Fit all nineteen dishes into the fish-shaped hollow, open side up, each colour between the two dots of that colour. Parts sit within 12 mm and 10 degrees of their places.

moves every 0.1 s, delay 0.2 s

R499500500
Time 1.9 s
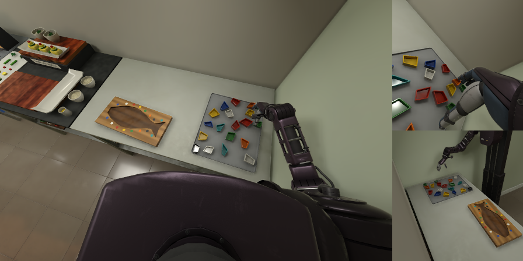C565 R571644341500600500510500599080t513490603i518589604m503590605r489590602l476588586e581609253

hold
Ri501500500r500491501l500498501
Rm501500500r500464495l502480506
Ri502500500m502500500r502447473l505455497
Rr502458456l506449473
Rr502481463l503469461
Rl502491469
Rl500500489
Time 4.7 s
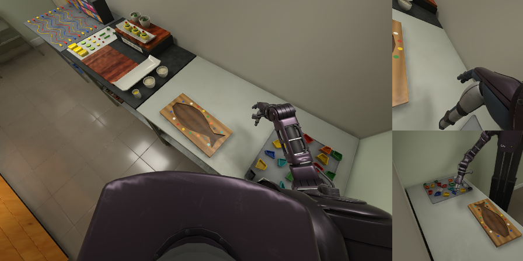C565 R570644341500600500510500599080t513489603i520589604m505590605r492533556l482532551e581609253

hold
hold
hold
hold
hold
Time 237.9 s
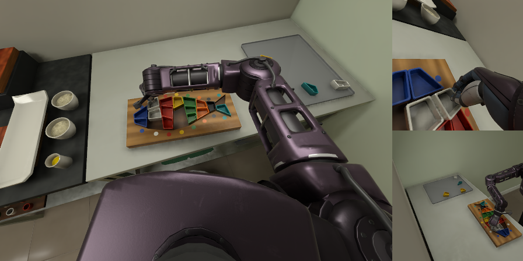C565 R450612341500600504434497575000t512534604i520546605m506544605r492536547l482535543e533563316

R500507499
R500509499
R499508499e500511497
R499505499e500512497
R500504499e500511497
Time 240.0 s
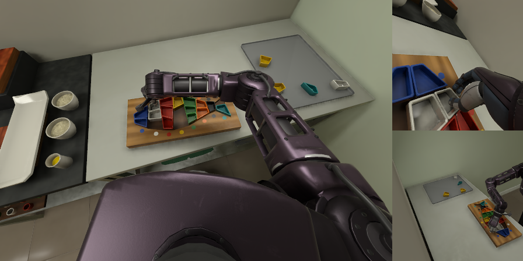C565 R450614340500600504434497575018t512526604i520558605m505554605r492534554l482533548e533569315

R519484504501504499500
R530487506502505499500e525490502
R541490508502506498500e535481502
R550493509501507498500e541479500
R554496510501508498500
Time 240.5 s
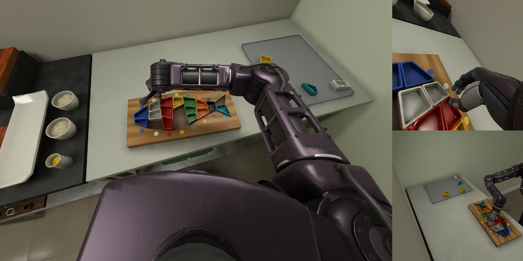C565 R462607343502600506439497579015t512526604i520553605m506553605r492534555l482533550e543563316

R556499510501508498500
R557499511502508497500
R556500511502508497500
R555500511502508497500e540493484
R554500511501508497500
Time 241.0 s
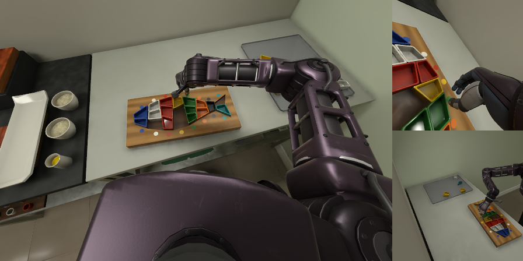C565 R490606349507599508450496587015t512526604i520553605m506553605r492534555l482533550e565559311

R555499511501508497500
R555500511501508497500
R555500511502508497500
R556500511502508497500e531494476
R555499511501508497500e527494477
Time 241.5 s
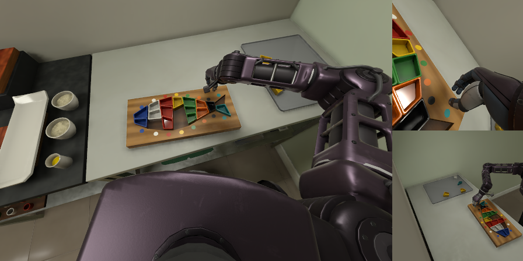C565 R516606354511599509461497592015t512526604i520553605m506553605r492534555l482533550e580557304

R554499511501508497500e524499477
R555500511501508497500e522499477
R556500511501508497500
R555499511501508497500
R554499511501508497500
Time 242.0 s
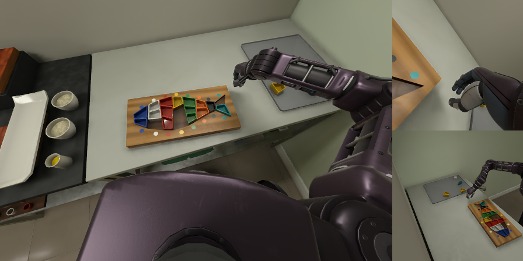C565 R547606361518598509476496597015t512526604i520553605m506553605r492534555l482533550e596555290

R555500511501508497500
R555500511501508497500
R554502511501508497500
R550504511501507497500
R543508509501506497500e502500497
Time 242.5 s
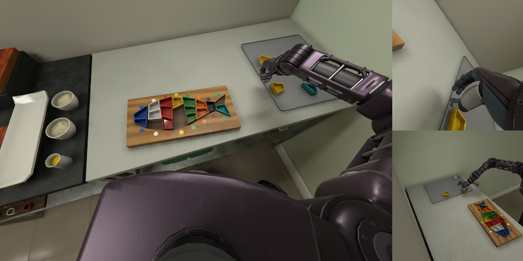C565 R576607367523597507489496599015t512526604i520553605m506553605r492534555l482533550e601555282

R534511507501505497500
R524511505501504498500
R514512502500503499500
R506508501500502499500
R501504500
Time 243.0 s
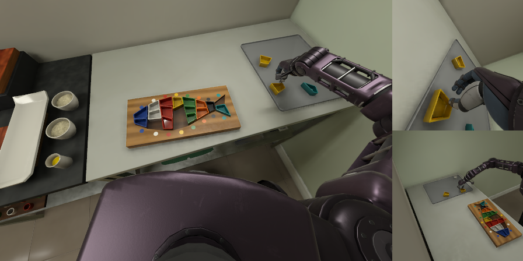C565 R592612370527596505497495600015t512526604i520553605m506553605r492534555l482533550e601556282

hold
hold
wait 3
R498498499
hold
hold
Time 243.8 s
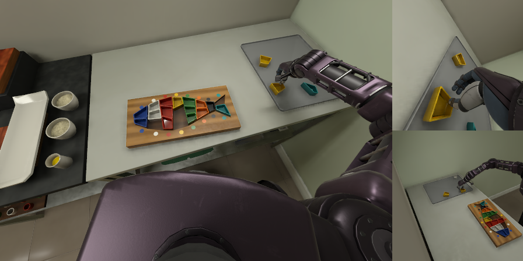C565 R593613370527596505498495600015t512526604i520553605m506553605r492534555l482533550e601557282

hold
R499505500
R499512500
R499515500
R499513499t500504500i500495500m500496500
R499509499
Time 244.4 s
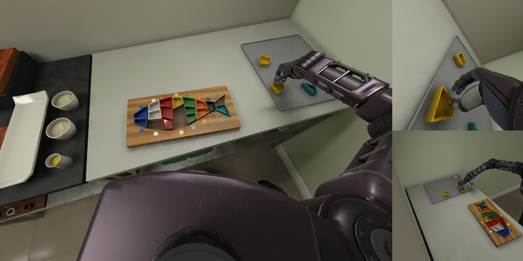C565 R593616370528596505498495600015t512526604i520553605m506553605r492534555l482533550e600558283

R499504499t500504500i500494500m500496500
R499501500t500504500i500494500m500495500
Rt500504500i500494500
Rt500504500m500495500
R499498499t500501500m499500500
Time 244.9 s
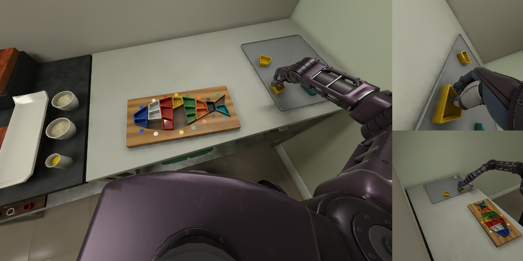C565 R593620370528596505498495600003t512531604i520546606m506547605r492534555l482533550e600560283

R499494499t501507498i499495498m499498499l500500499
R499489499t502513495i498493497m499496497r500500497l500500498
R499482499t502515494i498493497m500493497l501500498
R499476499m500494497l501500498
R499477499t502515495i498492497m500493497r500500498l501500498
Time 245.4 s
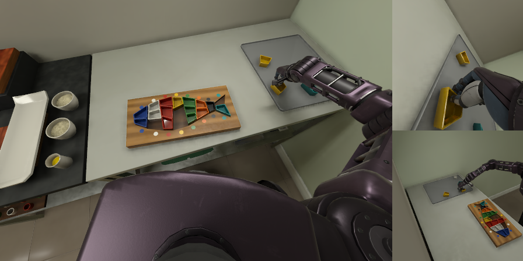C565 R593618370527596505498495600000t512532605i520543606m505545605r492534554l482533549e600559282

R499482499r500500498l500500498
R499490499r500500498l500500498
hold
Rt502514494r500500498l500500498
hold
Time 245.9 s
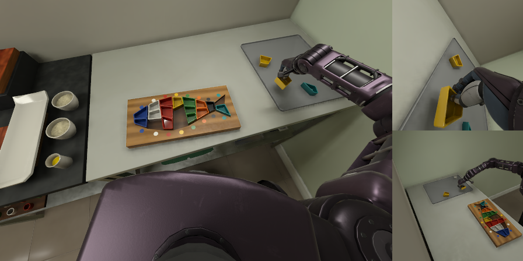C565 R593609370527596505498495600000t512533605i520543606m506545605r492534550l482533546e601555281

hold
R496496498500497500500r499501499l500501499
R492493496500493500500
R486491494500489500500e505494492
R481492491500486500500r500501499l500501499e505493493
R476493489500482500500e506495490
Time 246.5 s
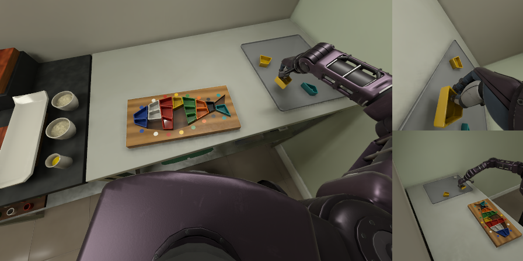C565 R591607369527596507492495600000t512533604i520543606m506545605r491535548l482534544e602554280

R472495487500480500500e505495492
R470496487500479500500e504497493
R471497487500479500500
R471498487500479500500
R471499487500479500500
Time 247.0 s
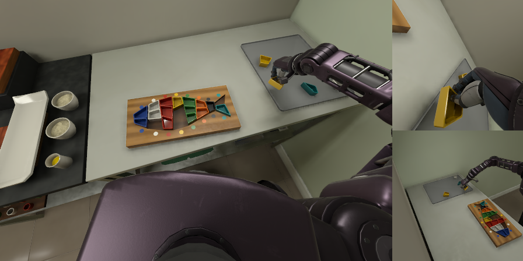C565 R578605364524596516460495592000t512533604i520543606m506545605r492535547l482535543e605552276

R470499487500479500500
R470499487500479500500
R471500487500479500500
R471500487500479500500
R471499487500479500500
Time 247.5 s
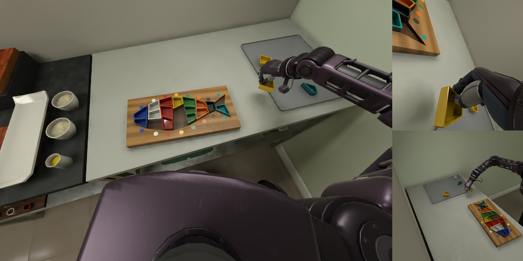C565 R564604358517596523430495571000t512533604i520543606m506545605r492535547l482535543e605552276

R470499487500479500500
R470500487500479500500
R470500487500479500500e495500509
R471499487500479500500
R471499487500479500500
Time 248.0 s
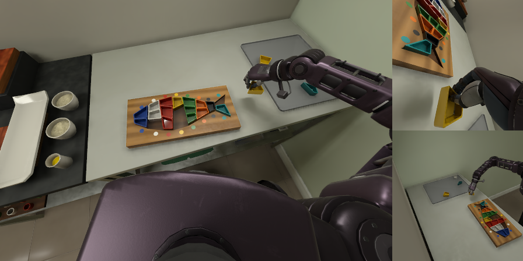C565 R549605352507596528409495541000t512533604i520543606m506545605r492535547l482535543e603553279

R471500488500479500500
R471500488500479500500
R471500488500479500500
R471499488500479500500
R471499488500479500500
